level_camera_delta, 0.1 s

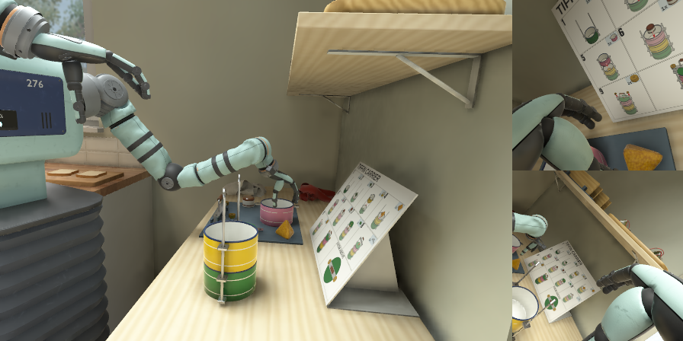R -221 -8 451, 38 91 19, 81 -42 40, 81, tips 13 -10 103, 20 89 104, 5 90 105. L 107 271 892, 7 100 -1, -86 5 -51, 66, tips 13 0 104, 20 -79 105, 5 -79 105. Base. Camera 1259, 1 19 98, 100 -4 0

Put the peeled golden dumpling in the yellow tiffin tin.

R500500500t500500500i500500500m500500500 L511527511501490507499t500500500i500500500m500500500 B500500500
